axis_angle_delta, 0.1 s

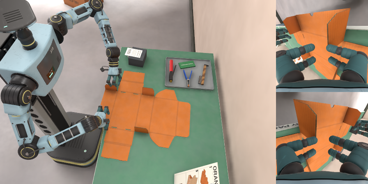R 393 -94 83, 13 64 -76, -12 77 63, 23, tips 18 -17 107, 19 23 109, -19 23 109, -19 -23 109. L 391 122 83, 13 -63 -76, 11 77 -63, 23, tips 18 16 107, 19 -23 109, -19 -23 109, -19 23 109. Base. Camera 688 -662 1220, -10 56 -82, 98 18 0

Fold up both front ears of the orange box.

right position: -0.1 3.1 -2.2; rotation: -0.92 -0.29 -0.25 0.9; gripper: 2.9; thumb: 0.1 -0.7 0.3; index: 0.0 0.0 0.0; middle: 0.0 0.0 0.0; ring: 0.0 0.0 0.0
left position: 0.0 -3.1 -2.2; rotation: 0.80 -0.27 0.53 1.0; gripper: 3.0; thumb: 0.0 0.8 0.4; index: 0.0 0.0 0.0; middle: 0.0 0.0 0.0; ring: 0.0 0.0 0.0
